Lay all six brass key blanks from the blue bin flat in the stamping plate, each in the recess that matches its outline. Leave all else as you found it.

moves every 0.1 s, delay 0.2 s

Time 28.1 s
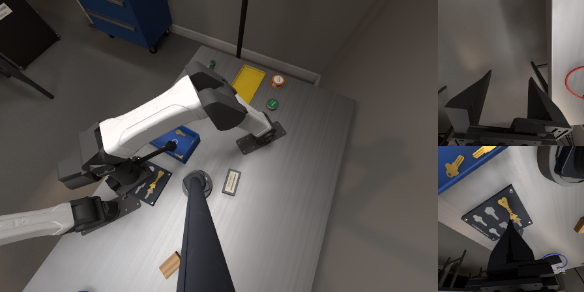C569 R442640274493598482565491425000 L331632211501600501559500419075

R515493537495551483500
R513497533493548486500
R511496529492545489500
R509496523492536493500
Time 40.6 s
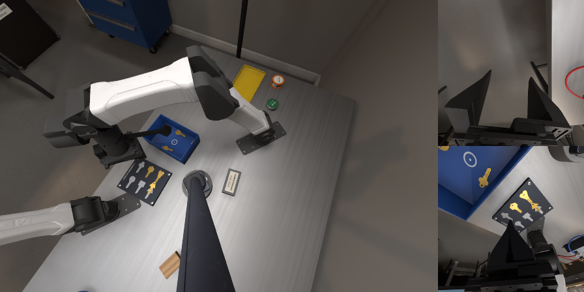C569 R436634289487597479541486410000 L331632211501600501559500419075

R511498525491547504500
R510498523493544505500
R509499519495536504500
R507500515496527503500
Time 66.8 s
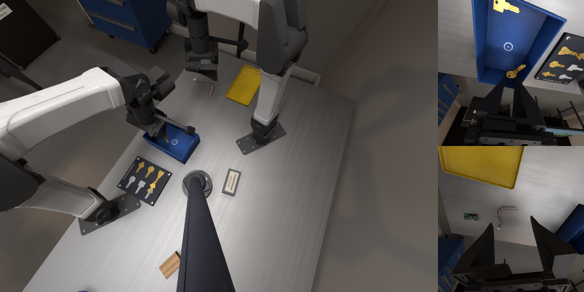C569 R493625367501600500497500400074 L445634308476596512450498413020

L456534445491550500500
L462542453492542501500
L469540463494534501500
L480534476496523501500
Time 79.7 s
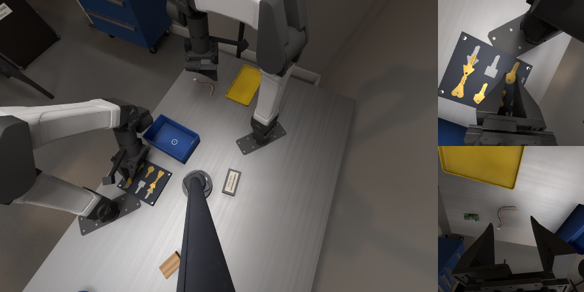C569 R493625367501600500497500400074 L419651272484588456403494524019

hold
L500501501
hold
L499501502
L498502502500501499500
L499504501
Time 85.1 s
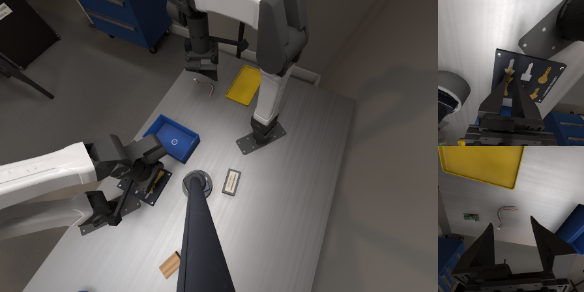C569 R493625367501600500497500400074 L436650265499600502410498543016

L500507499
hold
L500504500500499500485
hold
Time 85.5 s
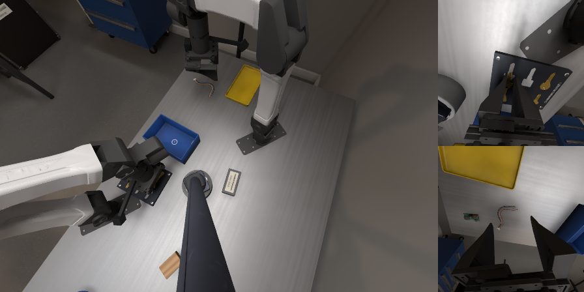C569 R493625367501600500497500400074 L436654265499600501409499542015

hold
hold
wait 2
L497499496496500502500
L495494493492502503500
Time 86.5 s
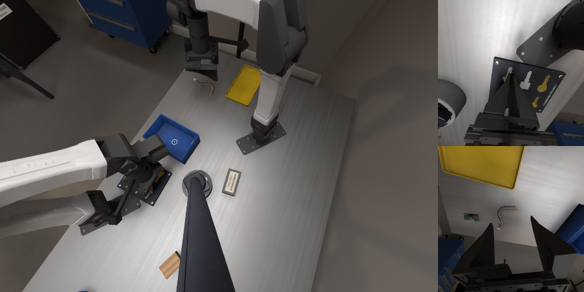C569 R493625367501600500497500400074 L434651262494599490410500544006

L500502498
L502503501
L502502501500500499500
hold
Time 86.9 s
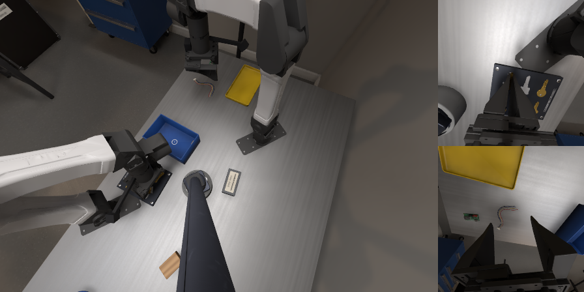C569 R493625367501600500497500400074 L434651259492598481411501545006

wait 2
L502500499
L503501498501501499500
L502504498
L501506499
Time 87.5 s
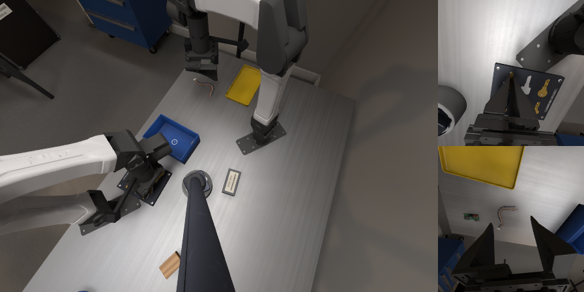C569 R493625367501600500497500400074 L434652259492598481411502545006

L502505506502500499500
L504505513505500499500
L506505517506500498500
L508505520508500497500
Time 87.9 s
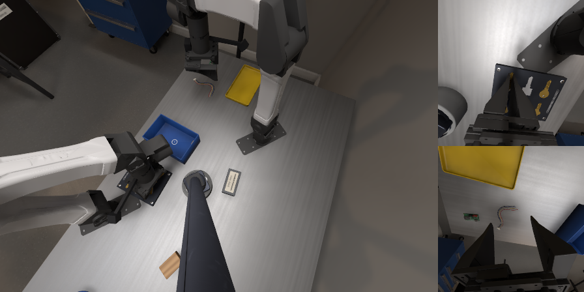C569 R493625367501600500497500400074 L435653260493598482411502546006

L511505521508500496500
L512506521509500496500
L512506519511500495500
L512506517513500495500
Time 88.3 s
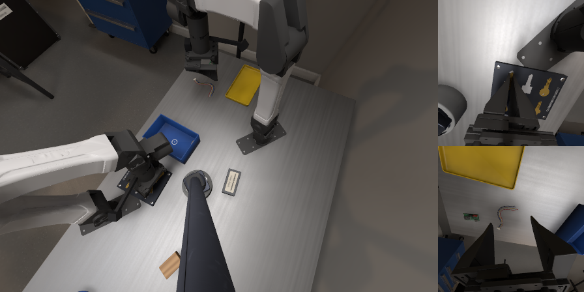C569 R493625367501600500497500400074 L435653261493598482411502546006

L510506515514500494500
L509506514515500494510
L509505513513500495504
hold
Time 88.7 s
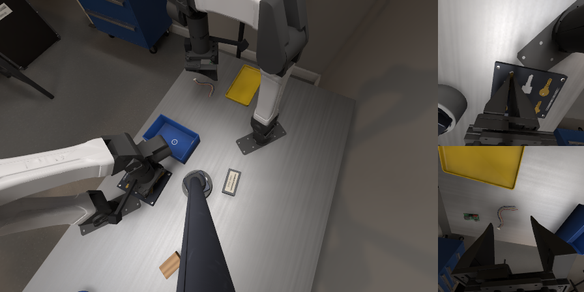C569 R493625367501600500497500400074 L435653261495599488411501546006

L507503510
L506503508504500497500
L505501500501500499500
L502499494498500500500
L499499495498500501500
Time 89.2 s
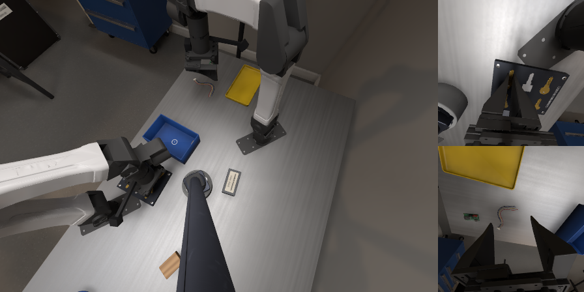C569 R493625367501600500497500400074 L435653262496600494411499545009

L497500500499500500500
L494501503
L493501503500500500506
L498499501500500500500
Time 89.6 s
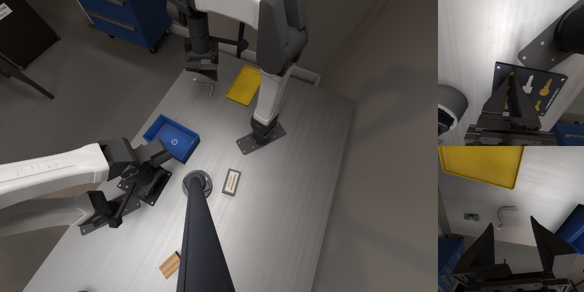C569 R493625367501600500497500400074 L435653260495599491411499545009

L501498499
L501494499
L501490502501501501500
L502491508501501501500
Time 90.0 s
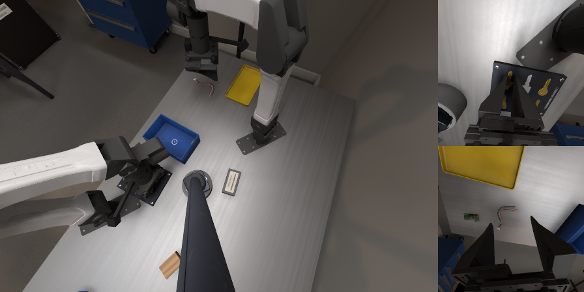C569 R493625367501600500497500400074 L434653260496599491411500545015

L505494513
L506498513
L506500511501500500500
L504500507
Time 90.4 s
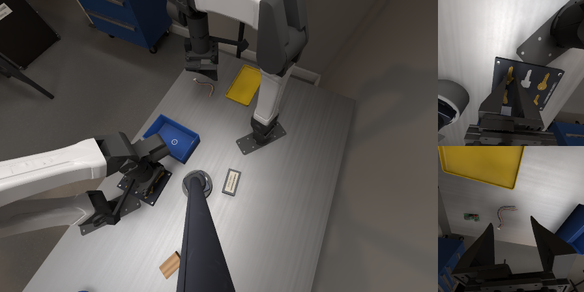C569 R493625367501600500497500400074 L435650263495599491411499546015

hold
hold
hold
L503492507499494499485
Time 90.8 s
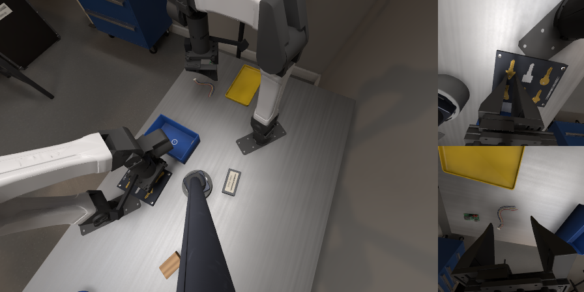C569 R493625367501600500497500400074 L437650265494599492411499546015

L507483514498485499500
L517472531497470498500
L526465547497457496500
L532465560498447494500
L532472563499444493500
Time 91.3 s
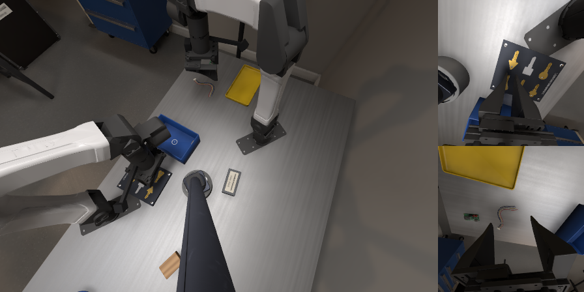C569 R493625367501600500497500400074 L439644271498599488404501527015

L532493565500444493500
L531514564501446494500
L525529555502454495500
L519532544503463496500
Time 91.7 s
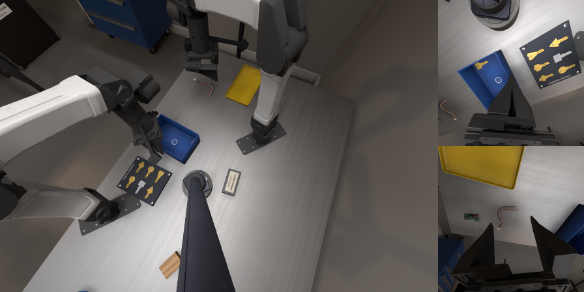C569 R493625367501600500497500400074 L452634295516599493411511455000

L514529528502475498500
L510524514501486499500
L505517506
L503511500
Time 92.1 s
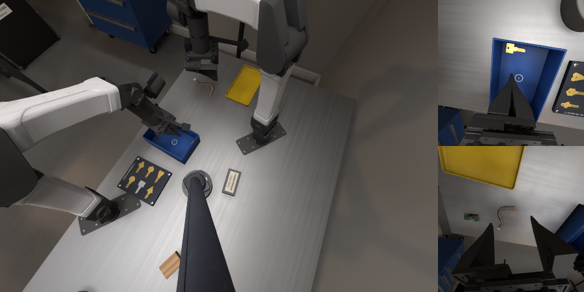C569 R493625367501600500497500400074 L461645313522597506447517417000

hold
hold
hold
L503500497501500504500
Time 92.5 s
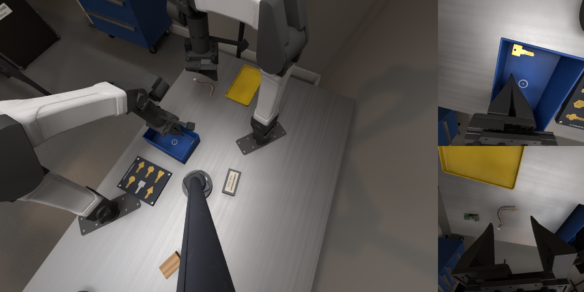C569 R493625367501600500497500400074 L463649315522597508451518415000

L508498494504500507500
L515500490506500511500
L519502489508500514500
L519507492509500513500
L514512495507500509500
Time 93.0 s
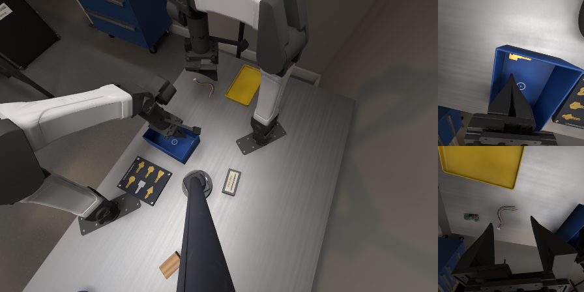C569 R493625367501600500497500400074 L465649312513598512449517415000

L507516498
L504515499501500502500
L501511499
L498508498500500502500
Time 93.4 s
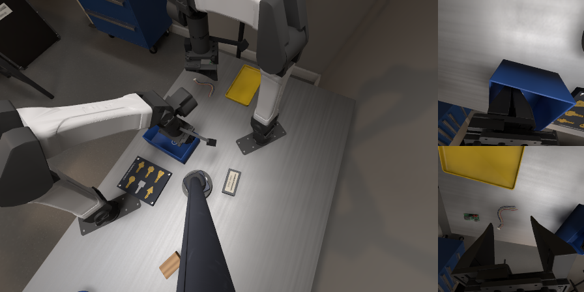C569 R493625367501600500497500400074 L471653310501598521447518417000

L486509497497500505500
L474511495495501509500
L471510493493503509500
L469508494493504508500
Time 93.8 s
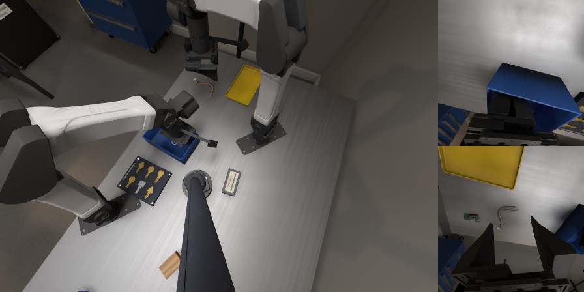C569 R493625367501600500497500400074 L471655311500598521447518417000

L469508495492504508500
L472509495493504509500
L476509494494503508500
L483507495496502506500
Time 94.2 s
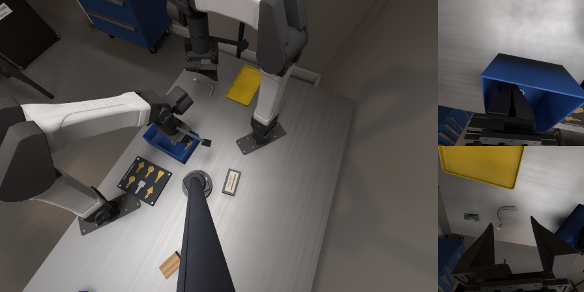C569 R493625367501600500497500400074 L465655311499599516442513419000

L494501498498501503500
L503494499500501500515
L502486499
L498480496499503501500
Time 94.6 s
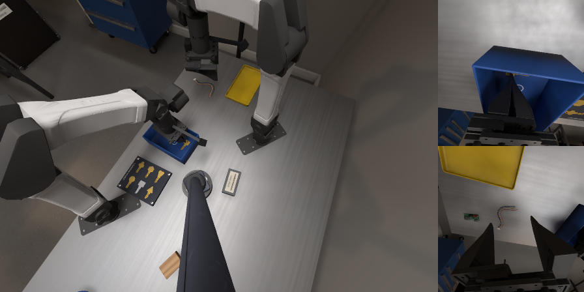C569 R493625367501600500497500400074 L463655311498599514439510421000

L498474496499511501500
L500473497500520501500
L502481495499535503500
L500491493499547504500
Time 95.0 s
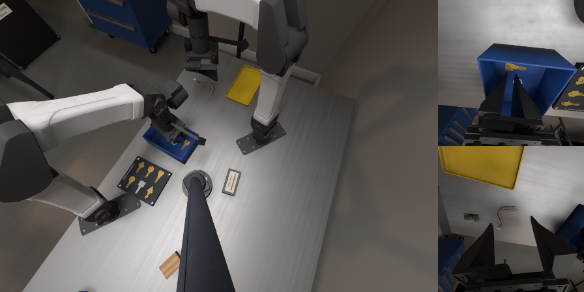C569 R493625367501600500497500400074 L463649311498599513435509424015

L500497492499554504500
L499500492500555505500
L501500494501553504500
L502500495502549503500
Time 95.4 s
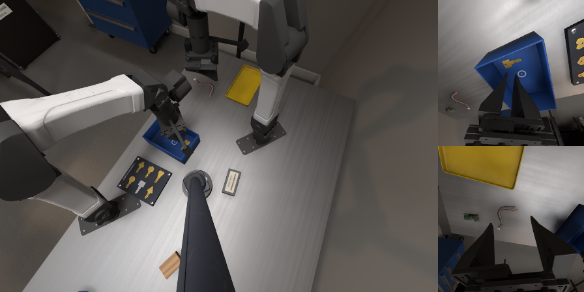C569 R493625367501600500497500400074 L463644308501599513404505473015

L502499497502540501500
L501499498502530501500
L501499498502518500500
L501499498501510500500
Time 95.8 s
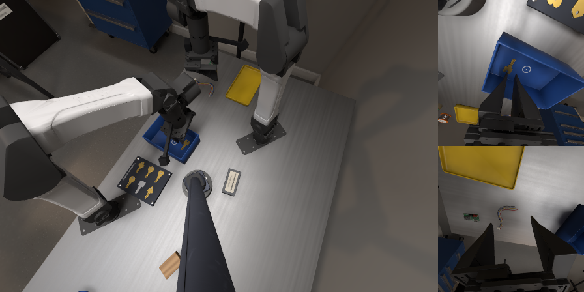C569 R493625367501600500497500400074 L463644306505599513407500538015

L501499498
hold
hold
hold
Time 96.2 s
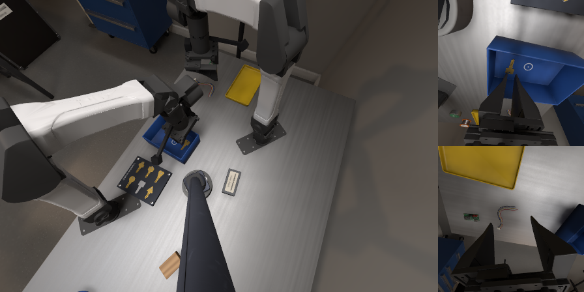C569 R493625367501600500497500400074 L463644306506599513415498553015

L500504500502501499500
L500511501504502499500
L500518500506502497500
L501522501507503496500
L500520501507503496500
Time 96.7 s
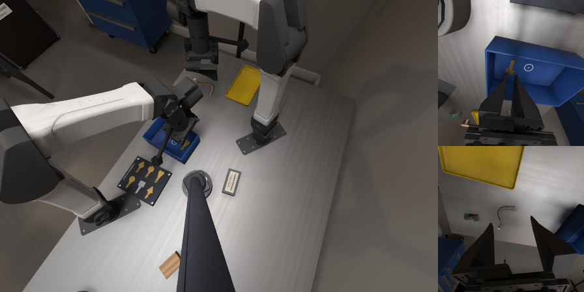C569 R493625367501600500497500400074 L462646306507599515416497553015

L501516501506503496500
L500510500504502497500
L500505500503501498485
hold
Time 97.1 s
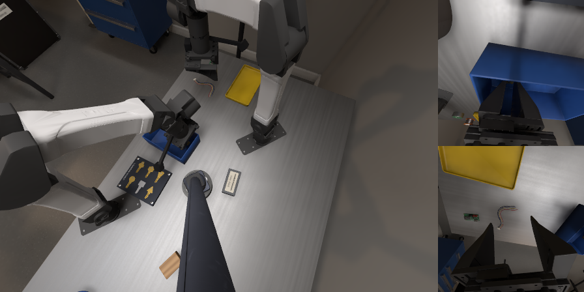C569 R493625367501600500497500400074 L463654306512597523417497556015

L499504500
hold
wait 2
L499497499500495501500
L499491499500488500500
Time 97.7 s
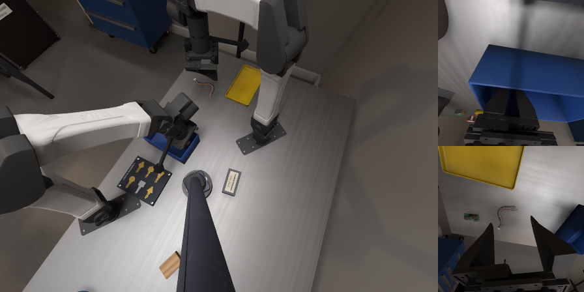C569 R493625367501600500497500400074 L463655306515596525417498556006

L499486499500475500500
L501484501501463499500
L501488502502454499500
L500494501502451499500
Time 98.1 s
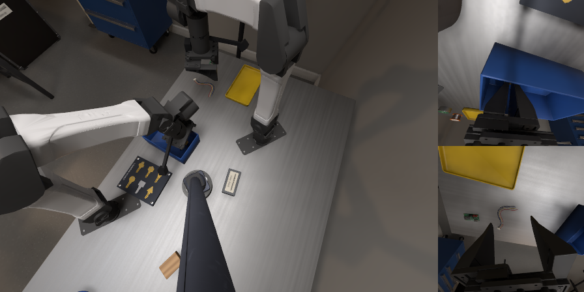C569 R493625367501600500497500400074 L462652305507596526406497535006

L500499500501450499500
L500502500501451499500
L500506501501453499500
L500510500501456500500
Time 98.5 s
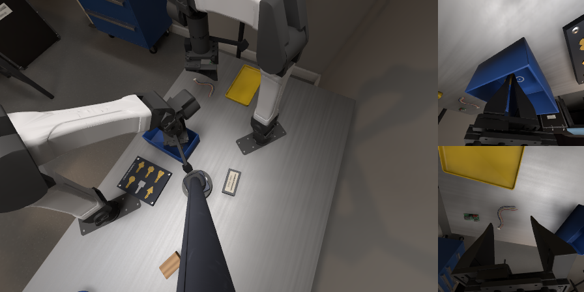C569 R493625367501600500497500400074 L462650305490596527405499469006

L501512499500464500500
L500512499500473499500
L501508499500484499500
L500505499500492500510
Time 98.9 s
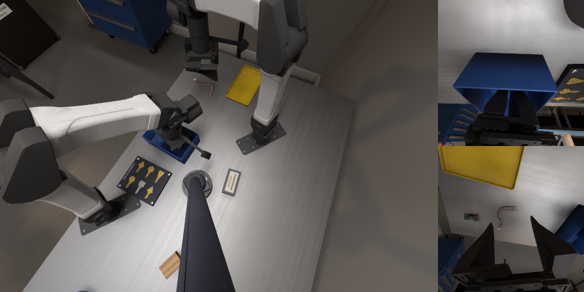C569 R493625367501600500497500400074 L461654305478596518436500423006

L499504499499496501500
hold
hold
L500503499
